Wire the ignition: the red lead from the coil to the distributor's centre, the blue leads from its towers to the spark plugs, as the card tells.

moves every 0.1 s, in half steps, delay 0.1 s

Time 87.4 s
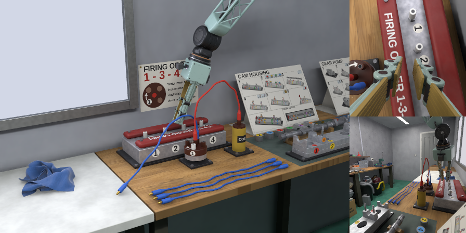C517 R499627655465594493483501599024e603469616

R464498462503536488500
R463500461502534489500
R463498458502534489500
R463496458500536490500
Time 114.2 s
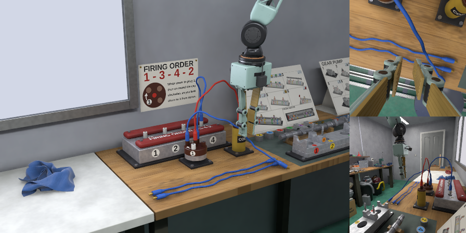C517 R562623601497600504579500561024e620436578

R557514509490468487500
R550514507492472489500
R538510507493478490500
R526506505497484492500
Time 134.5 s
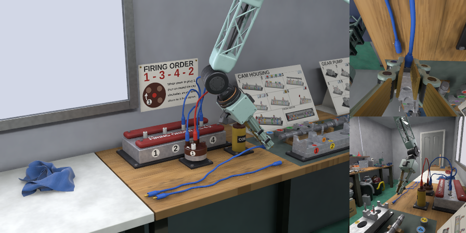C517 R581641618559579518471499596014e586473584

R469472486494530525500
R469478486495530526500
R468482487496528528500
R469482489496528528500
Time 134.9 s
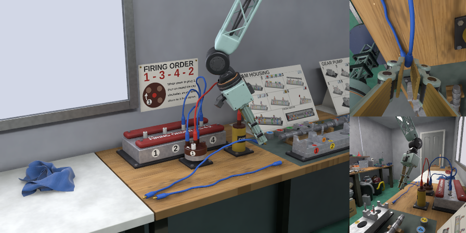C517 R575635615546589505492499600014e595462588

R469484489498528527500
R469486489499528526500
R470486487501528527500
R469484489503528528500
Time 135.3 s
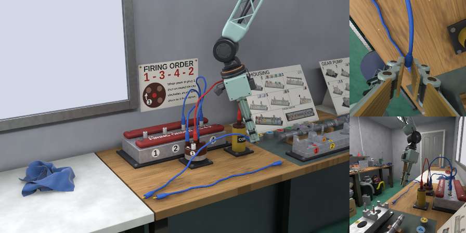C517 R568632612528596497512499599014e604454589

R470482490505528526500
R470482490504530525500
R471480492505530524500
R471478492507530522500
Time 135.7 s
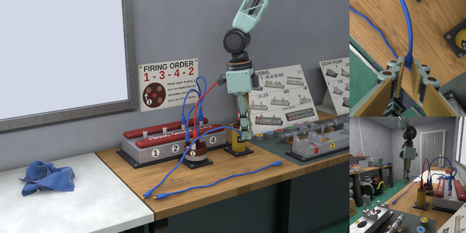C517 R561628610510599497534500594014e611446588

R470478490509528521500
R471478492510530520500
R468476494510530520500
R469476496512528519500
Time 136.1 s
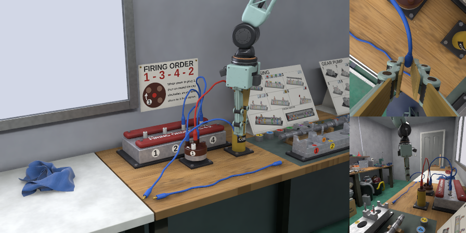C517 R555624608495600503554500584014e617440583

R472480496512526516500
R473484498512522513500
R474484499511520512500
R478488501511518512500
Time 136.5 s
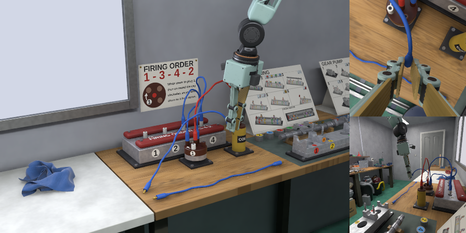C517 R549620608485598514568500573014e620436577

R480490503511516512500
R480492503511514512500
R479494506512514509500
R478496507512512509500
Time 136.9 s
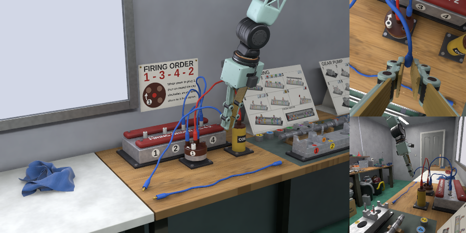C517 R545618608480595523576501564014e619435572

R476498508512512509500
R477498510513512510500
R475500514514510512500
R472502516517510512500
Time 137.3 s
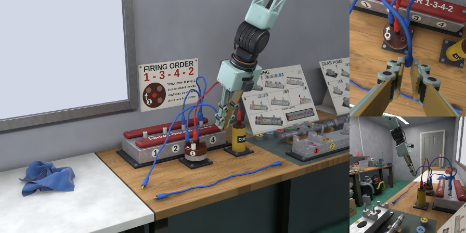C517 R540618610477592532582501558014e616437569

R467506520518510511500
R461514525522510513500
R457524530525510516500
R456532531526508518500
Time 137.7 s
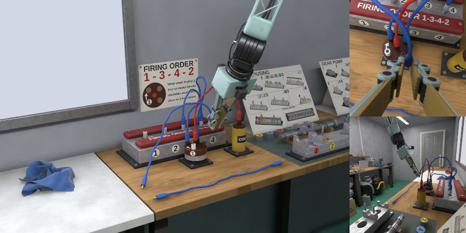C517 R533620615472585546586500552014e609442566

R462540526524506515500
R473542521518504511500
R488536511
R498524504
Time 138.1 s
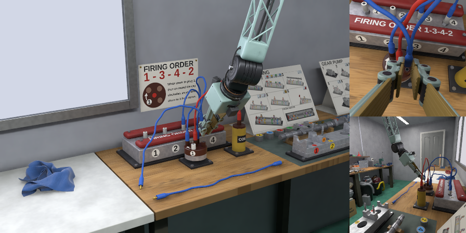C517 R525629620468575558588501548014e596454564

R503512500
R503506500500500500500
hold
R500500500
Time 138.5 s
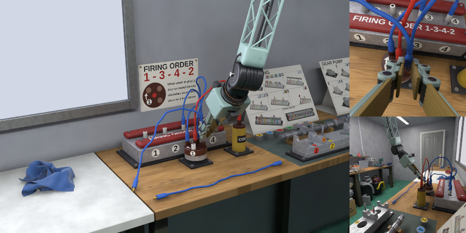C517 R526631620467574558588501548014e593457564

hold
hold
R500508500501500502500
R501514502
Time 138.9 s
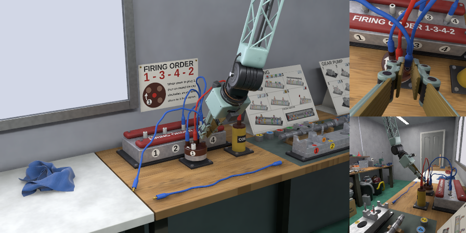C517 R525631620467574559588501548014e593458564

R501516502
R500514500
R500518500
R500522500
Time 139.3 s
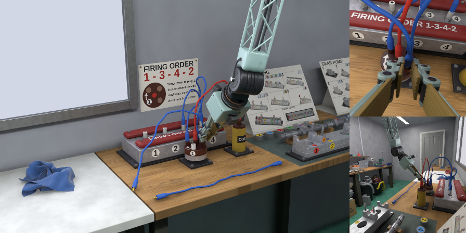C517 R526635620467574559588501548014e591460564

R500526500496500498500
R498532501
R500536500492500496500
R500544500491498494500
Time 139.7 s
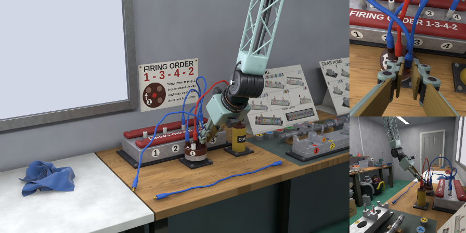C517 R526636620466573560588501548014e589462564

R500540500
R500534500
hold
R500530500492500496500
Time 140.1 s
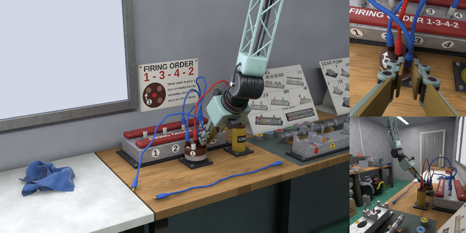C517 R526638620467573559588501548014e588463565

R500516500496500498500
R500500500500498500500
R500496500
hold
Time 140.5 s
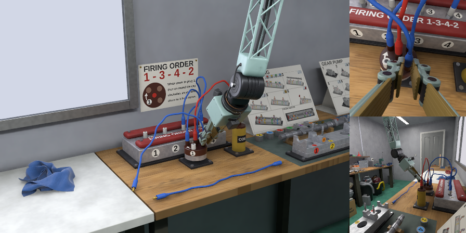C517 R526638620466573559588502548014e588463565

hold
R499496498501500502510
hold
hold
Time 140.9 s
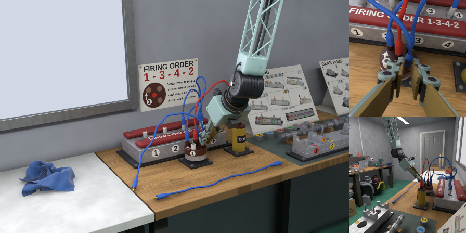C517 R526638620466574559588502548014e589463565

hold
hold
hold
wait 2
R508484487
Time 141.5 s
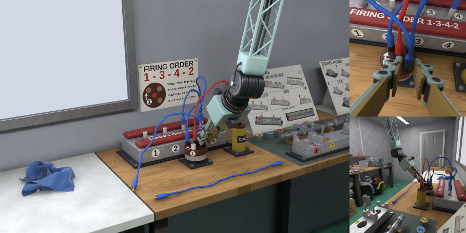C517 R526637620466573559587502548024e589462565

R511468469499502498500
R504458446495508496500
R490464434490514493500
R475476434487518492500
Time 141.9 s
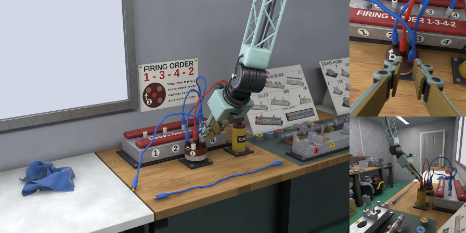C517 R527631612469575558589502545024e593457560

R467488440486518491500
R462498446484518492500
R460500447482520493500
R457502447482520496500
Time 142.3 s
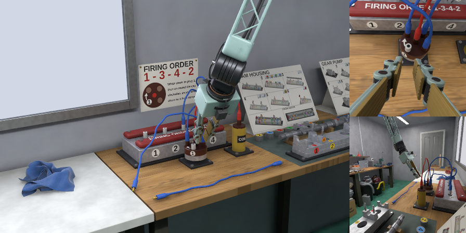C517 R520628599481582554595501532024e594455552

R454506449481518495500
R450506450479520496500
R444506450475522497500
R438508452472522496500
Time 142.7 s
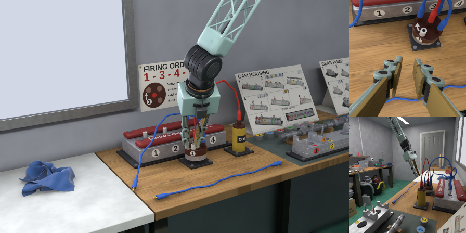C517 R509629588492590544599500517024e590459549

R433510455470522497500
R425512464467520500500
R422512474466518501500
R420512480465518504500
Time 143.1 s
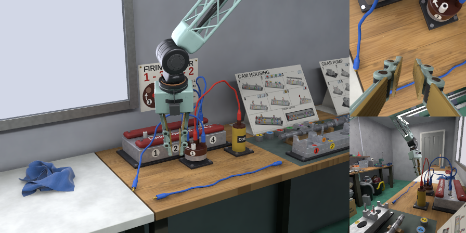C517 R494630578501597525600499501024e583468551

R419514479465518504500
R421516479465518507500
R421520482465518507500
R424526485464518509500
